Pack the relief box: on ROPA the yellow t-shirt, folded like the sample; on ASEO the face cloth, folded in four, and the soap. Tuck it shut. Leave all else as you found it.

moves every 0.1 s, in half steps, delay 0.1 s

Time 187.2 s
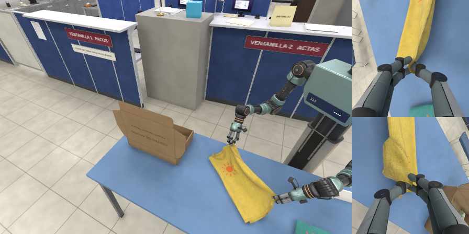C542 R591741449472579445417451473000t500494645i512503647m488500645e676715515 L630745358439579513574549546000t500508646i512496648m488499646e737715382

R525522512503500499500 L523520513
R527522513 L525520514499500497500
R527522513503500499500 L524520511499500497500
R525520512503500499500 L522518510499500497500
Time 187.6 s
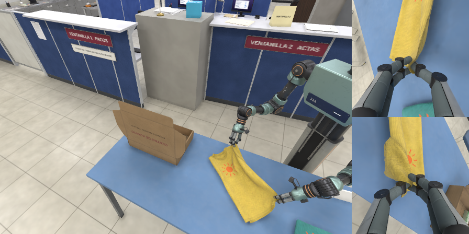C542 R596746451472580447417452472000t500494645i512503647m488500645e681716517 L635750360441580512575548546000t500508646i512496648m488499646e741716384

R525522512 L524520511
R525524512503500497500 L524520511499502497500
R525522514 L524520511500502496500
R527522513503500499500 L522520510
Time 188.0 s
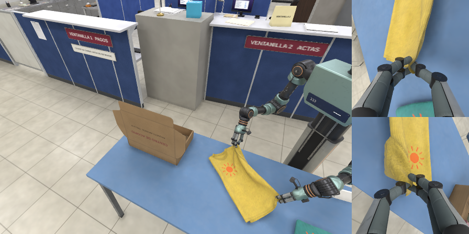C542 R601751454473582449416454470000t500494645i512503647m488500645e686717519 L640755362443581512576546545000t500508646i512496648m488499646e745716386

R525522512503500499500 L522520510499500497500
R525522512 L522520510499500497500
R525524512503500499500 L522520510
R527524513503500499500 L524520511499500497500
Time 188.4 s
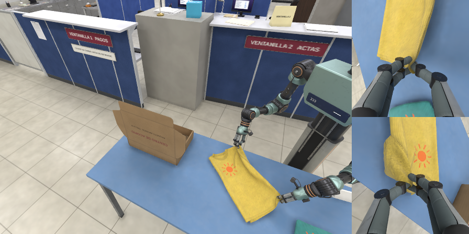C542 R606756456474582450416455470000t500494645i512503647m488500645e691717521 L644760364445583512577545545000t500508646i512496648m488499646e749716388

R525522512503500499500 L522518510499500497500
R525522514503500499500 L522518510499500497500
R525524512505500498500 L521522512500500496500
R525524512 L521520512498500495500
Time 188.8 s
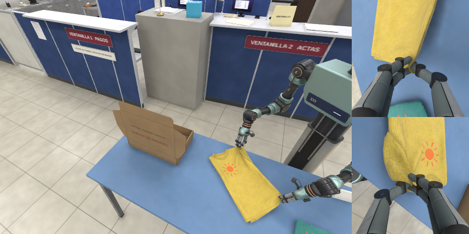C542 R611762459475584451416456469000t500494645i512503647m488500645e696717523 L649764366447584511578544545000t500508646i512496648m488499646e752717391

R525522512503502499500 L522520510
R525522512504502500500 L522520510499500497500
R525522512504500500500 L522520510499498497500
R525524512504500500500 L522520510497498497500
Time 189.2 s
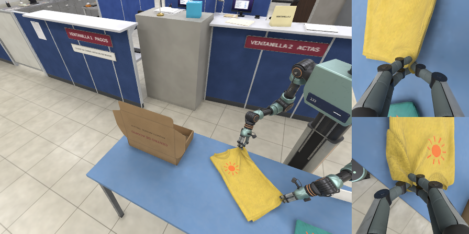C542 R616767461475585454415458468000t500494645i512503647m488500645e702716523 L653769368449585511579542545000t500508646i512496648m488499646e755717394

R524524511 L520520509497500497500
R524524511503500499500 L519520511
R524522511503500497500 L519520511499500497500
R516514508 L513510506
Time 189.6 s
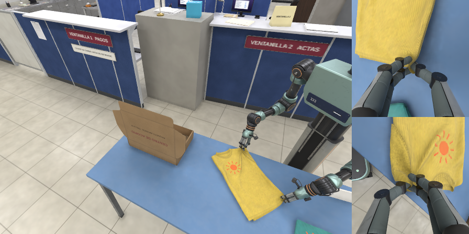C542 R621772463476587456415459467000t500494645i512503647m488501645e706716524 L657774370451586509580541545000t500508646i512496648m488499646e758717397

hold
L502498501
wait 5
Rt500524485i500481488m500485491 Lt500475484i500521487m500515490
Rt500504495i500500496m500503498 Lt500495494i500502495m500497497
Rt500486500i500517499m500519501 Lt500513499i500485498m500481500
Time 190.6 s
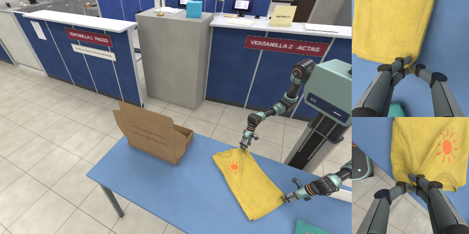C542 R622774464476587457415460467000t500494645i512503647m488501645e708716524 L658775371451587509580540545000t500508646i512496648m488499646e759717398

Rt500481501i500520500m500522502 Lt500517500i500481499m500478501
Rt500479502i500521500m500522502 Lt500519502i500480501m500477502
Rt500490501i500510501m500511501 Lt500509501i500490501m500489501
Rt500498500i500503500m500503500 Lt500502501i500497501m500497501
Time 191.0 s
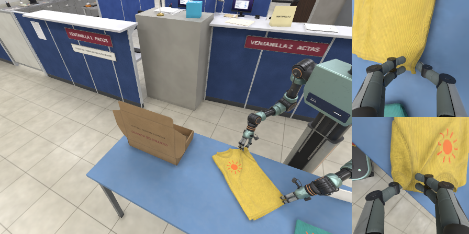C542 R622774464476587457415460467026t500478646i512520647m488520647e708716524 L658775371451587509580540545025t500522645i512480646m488480646e759717398

Lt500499500i500501500
Lm500502500
Ri500499500m500499500
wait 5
L502500501
hold
hold
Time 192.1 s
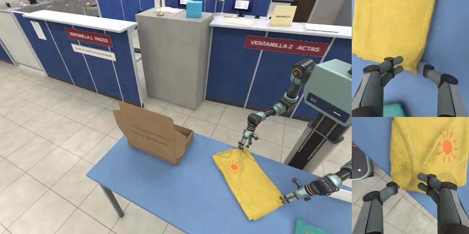C542 R622774464476587457415460467031t500476646i512523647m488523647e708716524 L658775371451587509580540545030t500524645i512477646m488477647e759717398

L500498500
hold
hold
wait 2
R501496512t500494500i500506500m500506500 L511496494t500506500i500494500m500494500
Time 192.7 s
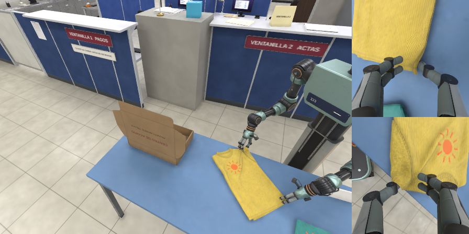C542 R622774464476587457415460467031t500476646i512523647m488523647e708716524 L658775371451587509580540545030t500524645i512477646m488477647e758717397

R500494524t500490500i500510500m500510500 L518494489t500510500i500490500m500490500
R499492530 L520492485
R499492530t500495500 L519490482
R496490527 L516488483
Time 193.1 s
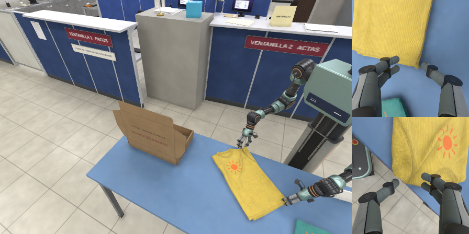C542 R622773469476587457415460467048t500467646i512532647m488532647e707715529 L661774368451587509580540545047t500533645i512468647m488468647e762716395

R494486523502500501500 L512486484
R490482517505500498500 L505482485498500495500
R486480511509500495500 L498480486499500488500
R483478508512500492500 L491476487498500486500
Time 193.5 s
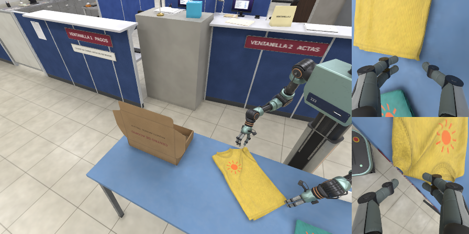C542 R620770473477588459414462466050t500466646i512533647m488533647e704713535 L663771364454588508581538544050t500534645i512467646m488467647e764715390

R484478506513500491500 L491476487499500484500
R487474505513500491500 L490474489499502484500
R489472504512500492500 L491474491498502486500
R491472505511500494500 L490472493498500486500
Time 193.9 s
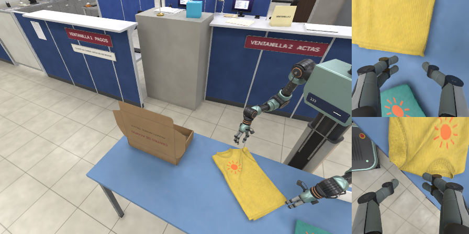C542 R617765474483593467412471462050t500466646i512533647m488533647e698715532 L660766362464593508585529543050t500534645i512467646m488467647e756716388

R491472505511500494500 L488472492499500488500
R490472502510500493500 L486472491499500488500
R493476501510500493500 L487476494498500490500
R497486501 L493484497499500493500
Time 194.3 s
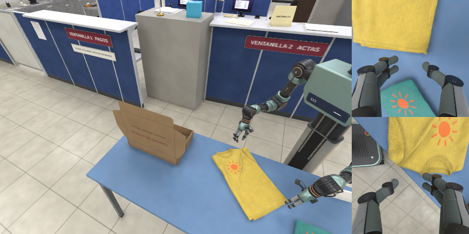C542 R615760475487596475411478461050t500466646i512533647m488533647e692716528 L658761360472596507587522543050t500534645i512467646m488467647e748716387

R500494500
hold
hold
R501514489506504496500t500501500 L488514508496502494500
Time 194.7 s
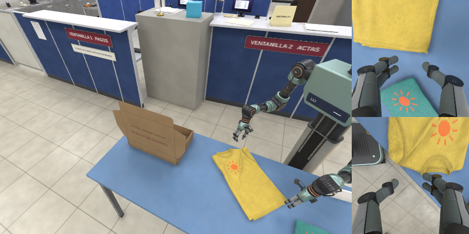C542 R614759475488596476411479460050t500466646i512533647m488533647e690716526 L657759360475596506588520543050t500534645i512467646m488467647e744716387

R497528474512508492500t500505499i500496499m500496499 L472528513495506487500t500494499i500504499m500505499
R494534464515508491500t500502500i500498500m500498500 L463534518494508484500t500498500i500502500m500502500
R494536464515508491500t500507499i500495499m500495499 L464534516494508484500t500492499i500506499m500506499
R500536467515508491500t500499500i500500501m500500501 L467532520494506484500t500501501i500500501m500500501
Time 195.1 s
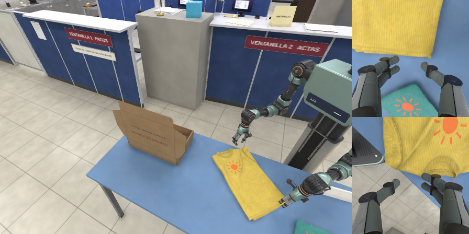C542 R614765470492599485408487463045t500469645i512531646m488531646e690717515 L652766362484599504591513539044t500531645i512469646m488470646e735716392

R499534469516508494500i500501500 L467530520494506484500m500499500
R499532469516508494500m500501500 L467530518494506484500
R497530468514508493500 L468530516493508486500t500502500i500499500
R498518479 L482518511495504491500
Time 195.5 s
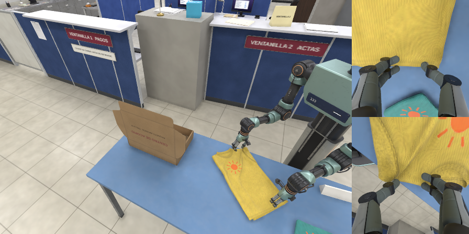C542 R613773463498600497405497468045t500469645i512531646m488531647e687717500 L644773366496600501594504534045t500531646i512469647m488469646e721714397

R501506494503502499500 L495504506
R504498502
hold
L503498499
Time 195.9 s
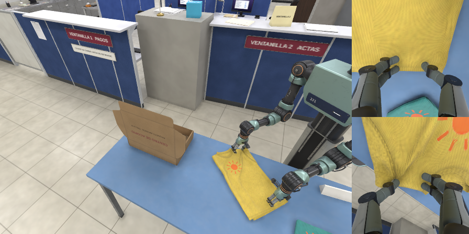C542 R613774461499600499405499469046t500468645i512531646m488530646e686716496 L643774367499600499594502533046t500532646i512469647m488469646e717712399

L501500498
hold
R499500502
hold
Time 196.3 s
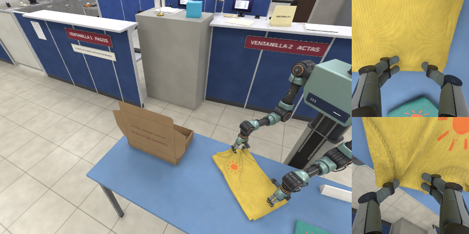C542 R613774461499600499405499469046t500468645i512531646m488530646e686716496 L643775367499600499594502533046t500532646i512469647m488469646e717712398

hold
hold
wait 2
R502502501 L502502501
R503506499 L502506501500502500500
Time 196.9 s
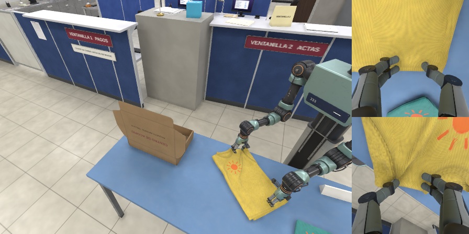C542 R613774462499600499405498469046t500468645i512531646m488530646e685716496 L643774367498600499594502533046t500532646i512469647m488469646e717712398

R503508499 L502510501
R503510499 L500510500
R502510501 L502510501
R502510501 L502508501
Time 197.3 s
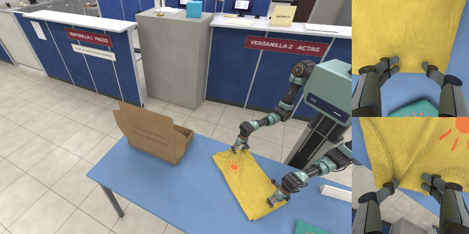C542 R613776461499600499405499469046t500468645i512531646m488531646e685716496 L643777367499600499595502532046t500532646i512469647m488469646e717712398

R502510501 L502510501
R502498501 L502498501
Rt500499501
hold
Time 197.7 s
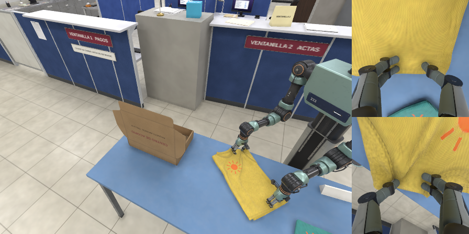C542 R613777461499600499405499469045t500469645i512531646m488531646e685716496 L643777367499600499595502532046t500532645i512469647m488469646e717712398

hold
hold
hold
hold
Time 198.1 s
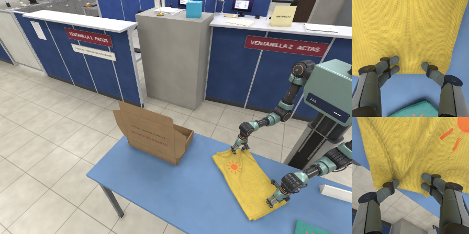C542 R613777461499600499405499469046t500468646i512531646m488531646e685716496 L643777367499600499595502532046t500532645i512469647m488469646e717712398

hold
R501502503 L499502502
hold
R502504501 L502504501
R500504500 L502504501
hold
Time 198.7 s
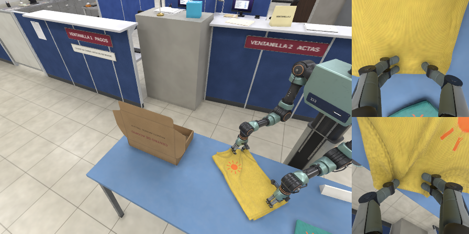C542 R613777461499600499405499469046t500468645i512531646m488531646e685716496 L643777367499600499595502532046t500532645i512469647m488469646e716712398

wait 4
R499504502t500505500i500495500m500496500 Lt500495500i500505500m500504500
R497504501 L498504499
R496504500m500496500 L496504500m500504500
R495504497t500505500i500496500m500496500 L496504500t500495500i500505500m500504500
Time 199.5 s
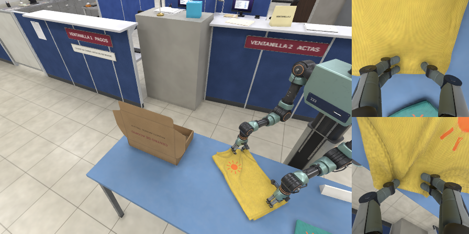C542 R613777461499600499405499469042t500470645i512528646m488528646e684716496 L642777367499600499595502532041t500530645i512472646m488471646e716712398

R495504497t500505500i500496500m500496500 L496504498t500495500i500505500m500504500
R494504499t500505500i500496500m500496500 L495504497i500505500m500504500
R494504499t500505500i500496500m500496500 L495504497t500496500i500505500m500504500
R494502499t500505500i500496500m500496500 L496504498t500496500i500505500m500504500
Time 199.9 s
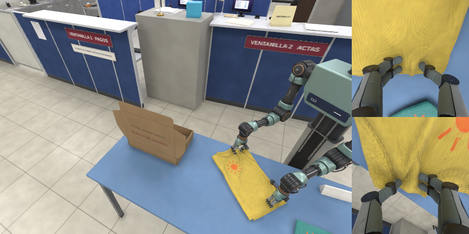C542 R612777461499600499405499469034t500474645i512524646m488524646e683715496 L641777366499600499595502532032t500526645i512477646m488476646e715711397

R495502497t500505500i500496500m500496500 L496504498t500496500i500504500m500504500
R495504497t500505500i500496500m500496500 L496504498t500496500i500504500
R495504497t500504500i500496500m500496500 L496504498t500496500i500504500m500504500
R494504499t500504500i500496500m500496500 L496504498t500496500i500504500
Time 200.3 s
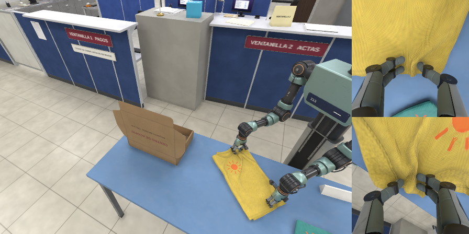C542 R610777461499600499405499469024t500478645i512520646m488520646e682715496 L640777366499600499595502532024t500522645i512481646m488480646e714711397

R492504498t500504500i500496500m500496500 L496504498t500496500i500504500m500503500
R492502498t500504500i500496500m500496500 L496504498t500496501i500504501m500503501
R494502499t500504500i500496500m500496500 L495504497i500504501m500503501
R494504499t500504500i500496500m500496500 L495504497t500496500i500504500m500504500
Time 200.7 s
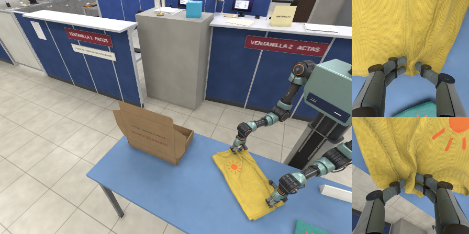C542 R609777460499600499405499469016t500483645i512515646m488515646e681715495 L639777366499600499595502532016t500518645i512485646m488484646e713710396

R495504497i500496500m500496500 Lt500495500i500505500m500505500
Rt500503500i500496500m500496500 Lt500495500i500505500m500505500
Rt500503500i500496500m500496500 L500504500t500495500i500505500
Ri500495500m500496500 Lt500495500i500505500m500505500
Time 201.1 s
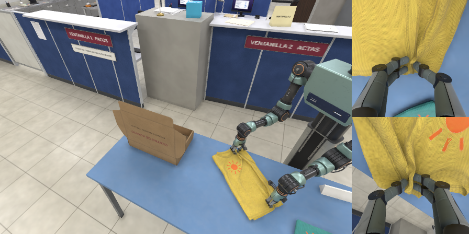C542 R608777460499600499405499469008t500486645i512511646m488511646e680715495 L638777365499600499595502532007t500513646i512490647m488489647e712710396

Rt500503501i500495500m500496500 Lt500495500i500505500m500505500
Rt500503501i500495500m500496500 Lt500495500i500506500m500505500
Rt500501500i500494499m500495500 Lt500500499i500506499m500506499
Rt500499500i500494499m500495500 Li500504499m500507499
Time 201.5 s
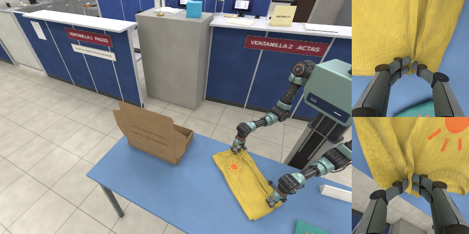C542 R608777460499600499405499469003t500488646i512508647m488507647e680715495 L638777365498600499595502532001t500511647i512494648m488492648e712710396

Ri500493499m500494500 Li500502499m500507499
Rt500503499i500496499m500497499 Lt500495498i500505498m500504498
Rt500517493i500488494m500488494 Lt500482492i500514493m500512493
Rt500528485i500479488m500480488 Lt500471484i500522488m500520488
Rt500532480i500475485m500476485 Lt500467479i500526484m500525485
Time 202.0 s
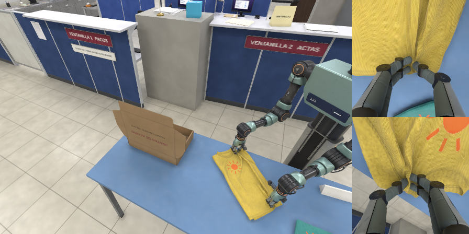C542 R608777460499600499405499469000t500487645i512504647m488504647e680715495 L638777365498600499595502532000t500512646i512496647m488495647e712710396

Rt500531481 Lt500468480i500526485m500524486
Ri500477486 Li500525485
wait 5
R496490500 L498494499502500501500
R492476498497498501500 L495482497
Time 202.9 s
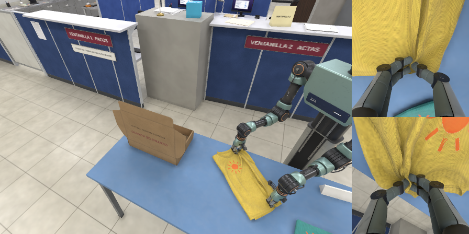C542 R608777460499600499405498469000t500490645i512502646m488503646e680715495 L638777365498600499595502532000t500510645i512497647m488495646e712710396

R486468496497498503500t500529482 L490474493503500503500
R486464496497500503500 L490470493502498505500
R486464496495500502500 L490472493
R487466494495500502500 L489472495500500504500
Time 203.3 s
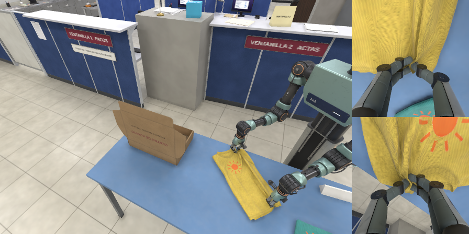C542 R605772459498600497405497469000t500490645i512502646m488503646e679715495 L636773364496600501594503533000t500509645i512497647m488496646e712710395

R485468495497500503500 L487472494502500505500
R483470494497500503500 L487474494
R483470494 L485476493500500504500
R484468492497500503500 L485476493500500504500
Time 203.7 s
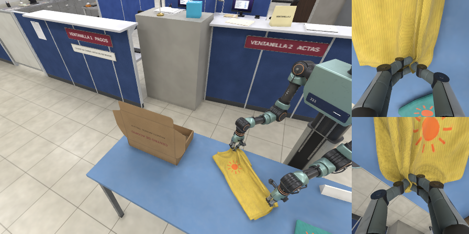C542 R602765458496600494405494469000t500490644i512502646m488503646e676714495 L633768363493600502594506533000t500509645i512497647m488496646e710709393

R484470492497500503500 L487476494500500504500
R481470493497500503500 L487474494500500504500
R481470493497500503500 L487476494500500504500
R481472493497500503500 L485476493500500504500
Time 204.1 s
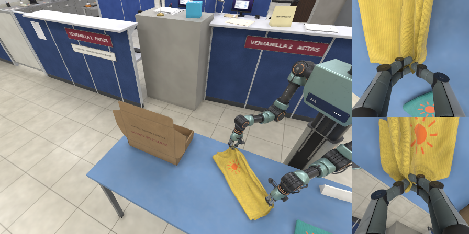C542 R598759456494599492405492469000t500490644i512502646m488503646e672713494 L629763361490599502594509533000t500509645i512497647m488496646e708708392

R479472493497500503500 L485476493500500504500
R479474493497500503500 L485478493500500504500
R478474494497500503500 L484478492500500504500
R478474494497500503500 L484478492500500504500
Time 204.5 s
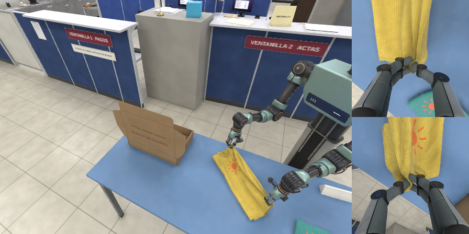C542 R593753454492599489405489469000t500490644i512502646m488503646e668711494 L626758360487599502594512533000t500509645i512497647m488496646e706706390

R477474492495500502500 L485478495500500504500
R477474492 L485478495500500504500
R477476492497500503500 L484480492500500504500
R476476491497500503500 L484480492500500504500
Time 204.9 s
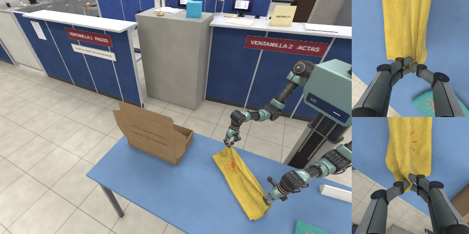C542 R588748452491599486406487469000t500490644i512502646m488503646e663709493 L622754358484599502593515533000t500509645i512497647m488496646e704705389

R475476493497500503500 L483480494500500504500
R477478494497500503500 L483480494500500504500
R486486496 L491488496
hold
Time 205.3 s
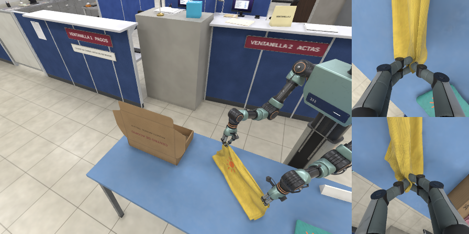C542 R582744450489598484406485470000t500490644i512502646m488503646e659706492 L618750357481598502593517533000t500509645i512497647m488496646e702703387

hold
hold
R502498501 L502498501
hold
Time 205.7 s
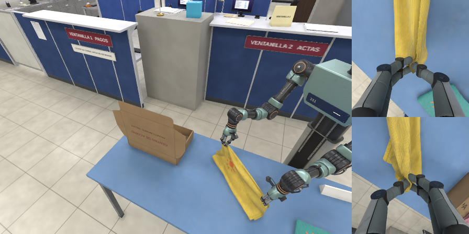C542 R581743450489598484406485470000t500490644i512502646m488503646e658706492 L617750356481598502593518533000t500509645i512497647m488496646e701703387

hold
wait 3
R504496500
L504498502
hold
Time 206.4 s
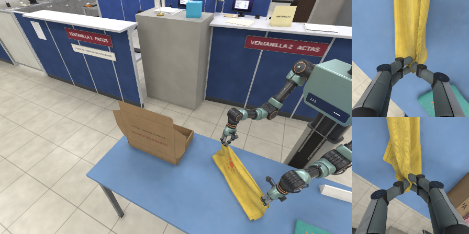C542 R581743450489598484406485470000t500490644i512502646m488503646e658706492 L617750356481598502593518533000t500509645i512497647m488496646e701702387

hold
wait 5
R492492498497500503500 L494492495500500504500
R481488493495500506500 L484486492501498507500
R476486491493498506500 L480484491502498510500
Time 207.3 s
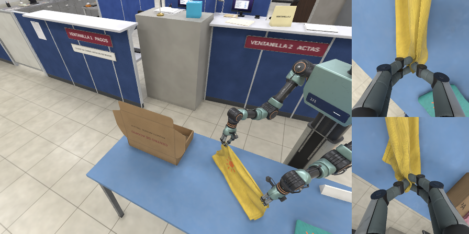C542 R580742450488598482406483470000t500490644i512502646m488503646e658706492 L616749356479598502592519533000t500509645i512497647m488496646e701702387

R474486490493498506500 L480486491502498510500
R476486491493498506500 L481486489500498509500
R476486491492498507500 L480486491500500509500
R476486491492498507500 L480486491501500512500
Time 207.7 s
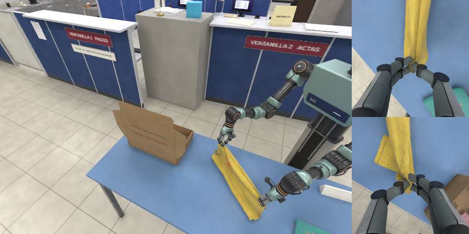C542 R574740447484596477407478470000t500490644i512502646m488503646e654704492 L611746354473596503590525535000t500509645i512497647m488495646e700701384

R477486492493498506500 L482486492502498510500
R477486492493498506500 L481484493500498509500
R476486491492498507500 L479484493500498509500
R476486491492498507500 L480486491502498510500
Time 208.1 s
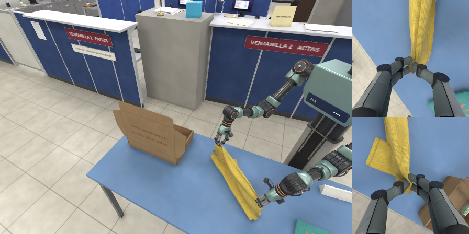C542 R569737445480594472409472470000t500490644i512502646m488503646e651702493 L606744352466594503588531536000t500509645i512497647m488495646e699699383

R477486492493498506500 L482486492502500510500
R486490496 L491490496499500506500
R496494498499500502500
L502498501
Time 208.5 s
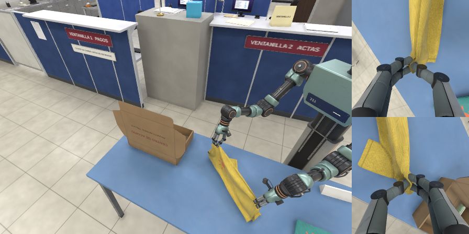C542 R564736443478592468410468470000t500490644i512502646m488503646e649700493 L603742350461592504586535536000t500509645i512497647m488495646e698698381

hold
R504498502
hold
hold
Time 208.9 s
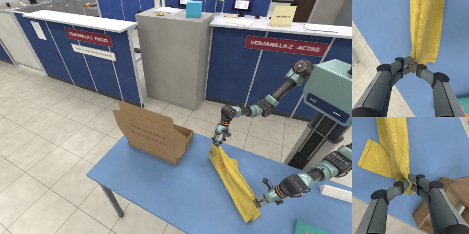C542 R564735443477592468410468470000t500490644i512502646m488503646e649700493 L603742350461592504586535536000t500509645i512497647m488495646e698698381

hold
hold
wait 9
R511506505499500502500 L512504503499500502500
R523514508498500504500 L521512507498500504500
